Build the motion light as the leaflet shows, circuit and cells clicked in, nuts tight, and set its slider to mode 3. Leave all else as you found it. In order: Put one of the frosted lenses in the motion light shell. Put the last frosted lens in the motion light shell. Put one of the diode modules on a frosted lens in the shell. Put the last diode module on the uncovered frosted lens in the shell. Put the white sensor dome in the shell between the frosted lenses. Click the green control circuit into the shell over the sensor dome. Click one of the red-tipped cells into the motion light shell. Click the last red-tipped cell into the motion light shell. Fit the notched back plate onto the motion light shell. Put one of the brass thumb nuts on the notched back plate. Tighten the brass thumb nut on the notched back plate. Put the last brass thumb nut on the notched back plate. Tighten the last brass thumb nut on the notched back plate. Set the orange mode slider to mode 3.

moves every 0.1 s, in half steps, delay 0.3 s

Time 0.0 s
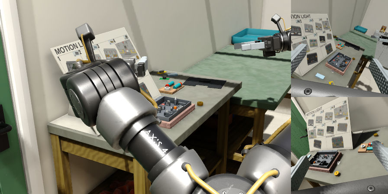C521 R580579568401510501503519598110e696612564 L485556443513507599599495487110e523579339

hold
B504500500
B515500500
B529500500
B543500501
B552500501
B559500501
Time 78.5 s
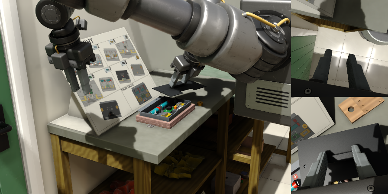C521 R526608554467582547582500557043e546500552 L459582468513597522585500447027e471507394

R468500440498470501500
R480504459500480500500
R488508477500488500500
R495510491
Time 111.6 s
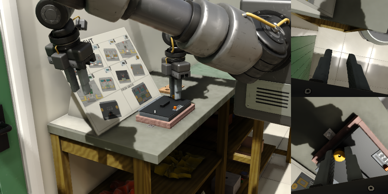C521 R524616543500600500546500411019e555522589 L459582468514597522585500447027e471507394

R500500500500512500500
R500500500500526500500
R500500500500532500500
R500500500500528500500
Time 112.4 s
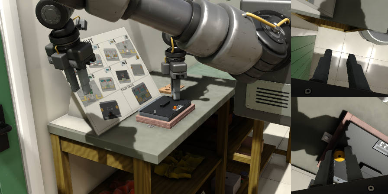C521 R524616543500600500518500402019e555524589 L459582468514597522585500447027e471507394

R500500500500526500500
R500500500500532500500
R500500500500528500500
R500500500500518500500
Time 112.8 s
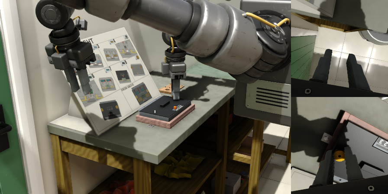C521 R524616543500600500511500401019e555524589 L459582468514597522585500447027e471507394

hold
hold
R500500500500500500510
R500500500500500500509
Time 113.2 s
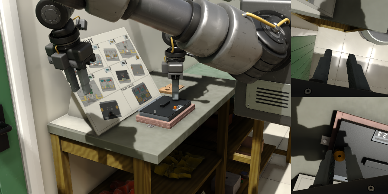C521 R524616543500600500494500400019e555525590 L459582468514597522585500447027e471507394

hold
hold
R502500499500494500500
R502500499500462500500e501488497
R500500500500426500500
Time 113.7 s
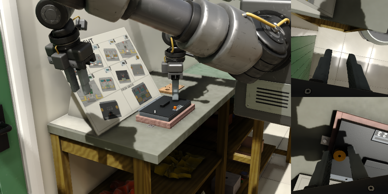C521 R523616543500600500494500400029e555525590 L459582468514597522585500447027e471507394

R501498502500408500500
R500498500500406500500
R501500502500406500500e501486495
R500500500500410500500
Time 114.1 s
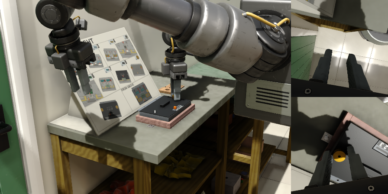C521 R524616543500600500520500402028e555523589 L459581468513597522585500447027e471507394

R500500500500444500500
R500500500500478500500
hold
hold
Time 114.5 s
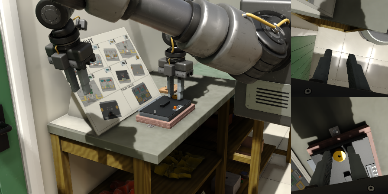C521 R524616543500600500580500441028e555521588 L459582468514597522585500447027e471507394

R500498500500502500482
hold
hold
hold
R501500502500502500500
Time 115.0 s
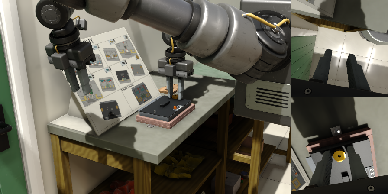C521 R524616543500600500583500444028e555521588 L459582468514597522585500447027e471507394

R501500502500512500500
R502500499500524500500
R502500499500530500500
R500500500500530500500
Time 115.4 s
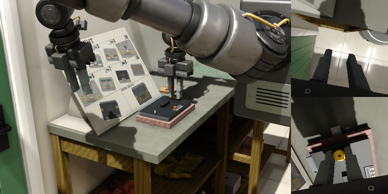C521 R524616543500600500582500442019e555521588 L459582468514597522585500447027e471507394

R500500500500518500500
hold
hold
R500500500500500500506
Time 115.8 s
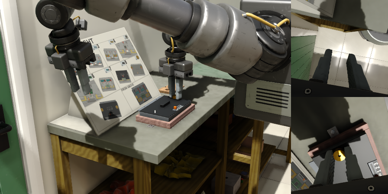C521 R524616543500600500569500427019e555522589 L459582468514597522585500447027e471507394

hold
R500500500500506500500
R500500500500532500500
R500500500500560500500e499504503
R500500500500576500500
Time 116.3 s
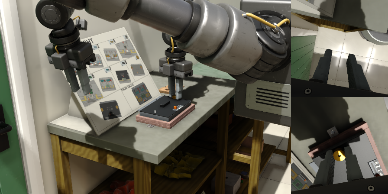C521 R524616543500600500568500427019e555522589 L459582468514597522585500447027e471507394

R500500500500578500500
R500500500500578500500
R500500500500572500510e500502500
R500500500500546500508
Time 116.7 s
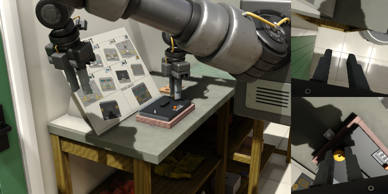C521 R524616543500600500538500407019e555523589 L459581468513597522585500447027e471507394

R502500499500518500500
hold
R501500502500492500500
R501500502500454500500
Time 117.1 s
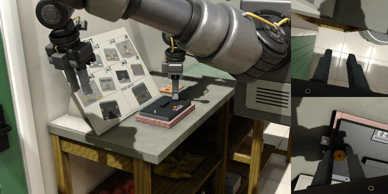C521 R524616543500600500491500400029e555524589 L459582468514597522585500447027e471507394

R500500500500412500500
R500500500500390500500
R500500500500384500500e500484493
R500500500500384500500
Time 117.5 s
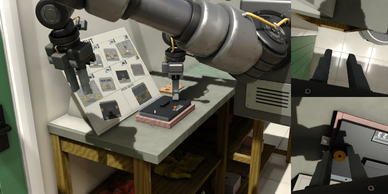C521 R524616543500600500502500400027e555524589 L459582468514597522585500447027e471507394

R500498500500384500500
R500498500500384500500
R500500500500386500500e499482491
R500500500500386500500
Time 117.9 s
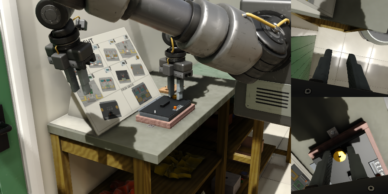C521 R524616543500600500574500433027e555521588 L459582468514597522585500447027e471507394

R500500500501386502500
R502500499501384502500
R502500499500384500500e499484491
R500500500500384500500
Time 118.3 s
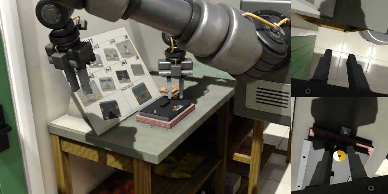C521 R523616543500600500600500509027e555518587 L459581468513597522585500447027e471507394

R500498500500384500500
R501500502500386500500e501482490
R501500502500384500500
R500500500500386500500
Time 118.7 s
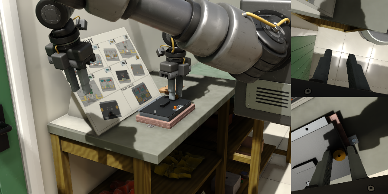C521 R524616543500600500568500573027e555515585 L459581468513597522585500447027e471507394

R502498499500386500500
R500500500500384500500e500482488
R500500500500384500500
R500500500500386500500
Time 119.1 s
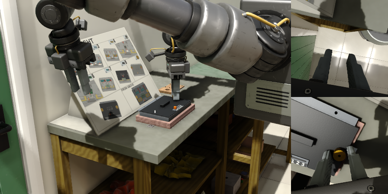C521 R524616543500600500482500598027e555512583 L459582468514597522585500447027e471507394

R502500499500384500500
R500500500500384500500e501484490
R500498500500384500500
R500498500500386500500
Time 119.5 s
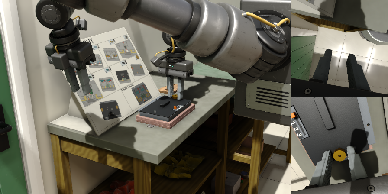C521 R524616543500600500421500562027e555509581 L459582468514597522585500447027e471507394

R500500500500384500500e500482484
R501500502500384500500
R501500502500394500500
R500500500500432500500
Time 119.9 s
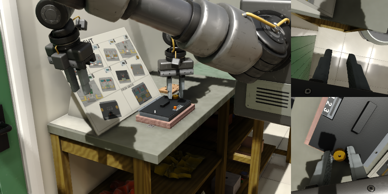C521 R524616542500600500404500473027e555506579 L459582468514597522585500447027e471507394

R500500500500472500500
hold
hold
R500500500500500500488
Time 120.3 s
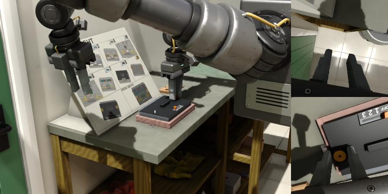C521 R524616543500600500444500417027e555503576 L459582468514597522585500447027e471507394

hold
hold
hold
R500498500500508500500
R500498500500546500500
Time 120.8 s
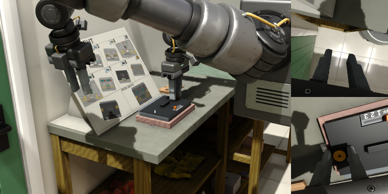C521 R524616543500600500446500416027e555503576 L459582468514597522585500447027e471507394

R500500500500588500495
R500500500500610500500e500512512
R500498500500612500500
R500498500500612500500
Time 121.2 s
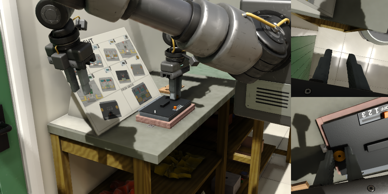C521 R524616543500600500436500423019e555504577 L459582468514597522585500447027e471507394

R502500499500612500500e501514513
R502500499498614501500
R500498500500614500500e502510511
R500498500500616500500
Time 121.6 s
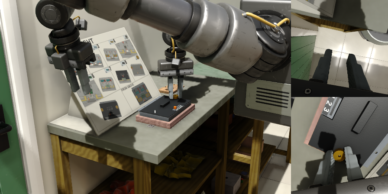C521 R523616543500600500400500493019e555507579 L459582468514597522585500447027e471507394

R500498500500612500500
R502500499498612501500e502512511
R500500500498612501500
R500498500500614500500
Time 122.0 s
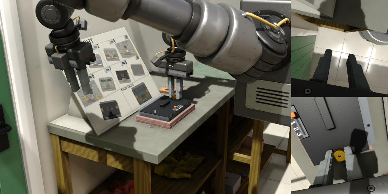C521 R524616543500600500427500569019e555510582 L459582468514597522585500447027e471507394

R500498500500614500500
R502498499500614500500e501512509
R500498500498614501500
R500498500498614501500
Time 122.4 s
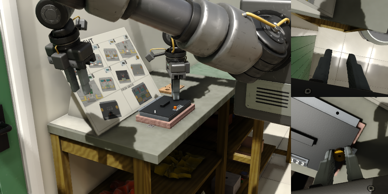C521 R523616543500600500500500600019e555513584 L459582468513597522585500447027e471507394

R500500500500476500500
hold
hold
hold
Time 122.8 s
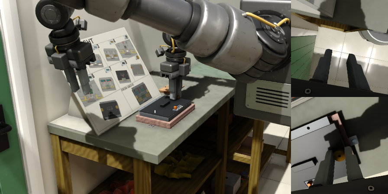C521 R524616543500600500565500576019e555516586 L459582468514597522585500447027e471507394

hold
R502500499500500500490
Re500492496
hold
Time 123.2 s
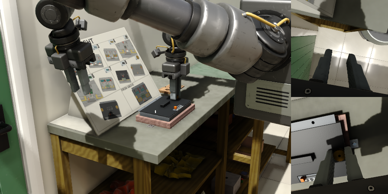C521 R524616543500600500549500587019e555516585 L459582468514597522585500447027e471507394

hold
R502500499500504500500
R500500500500524500500
R500500500500546500500
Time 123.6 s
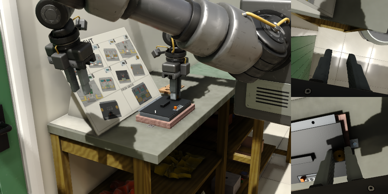C521 R524616543500600500549500587018e555515585 L459582468514597522585500447027e471507394

R500500500500558500500
R500500500500554500500
R500500500500536500500
hold
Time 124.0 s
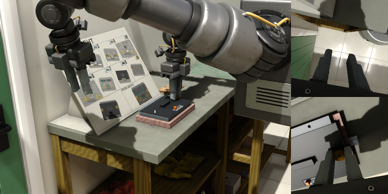C521 R524616542500600500566500575018e555515585 L459582468514597522585500447027e471507394

hold
R500500500500502500510
R500500500500502500509
hold
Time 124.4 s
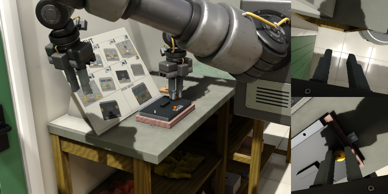C521 R524616542500600500579500561018e555517586 L459582468514597522585500447027e471507394

hold
hold
R501486502
R501464502500500500507
R499456514501508502500
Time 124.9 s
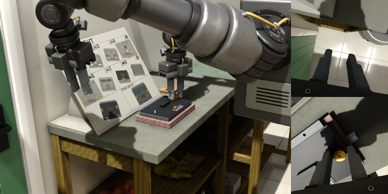C521 R524616542500600500580500560027e555517586 L459582468514597522585500447027e471507394

R501464537501522502500
R501484567504540502500e535486530
R501500595507558503500
R499510608508566502500
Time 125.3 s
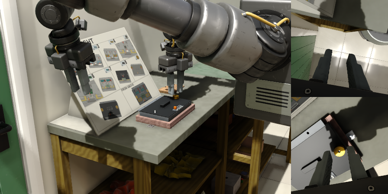C521 R524610543499600501581500559032e557513586 L459582468514597522585500447027e471507394

R499512610508568502500
R496510605510568501500
R489510595510568501500
R479510590509560499500
